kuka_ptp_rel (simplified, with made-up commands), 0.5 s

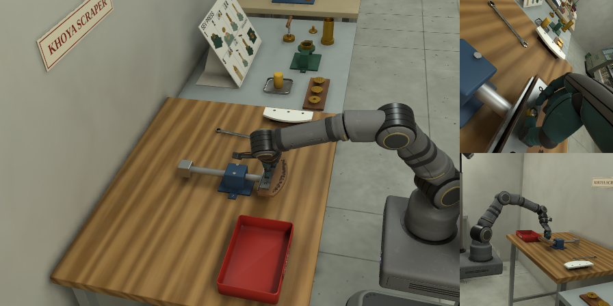R joints -31 30 -25 83 -24 78 108, 511 -8 69, 0 0 -100, -6 -100 0, 11, tips 15 22 90, 15 56 91, 5 36 63. Torso joints 462. Base. Camera 272 1031 1023, 25 -73 -63, -96 -28 -6

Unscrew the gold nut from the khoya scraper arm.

PTP_REL {A1 0.05, A2 0.17, A3 0.03, A4 -0.28, A5 0.07, A6 0.11, A7 -0.06}
GRIP(5.4)
SET_thumb({thumb_x 0.4, thumb_y 1.8, thumb_z -0.3})
SET_index({index_x 1.5, index_y -7.6, index_z -0.7})
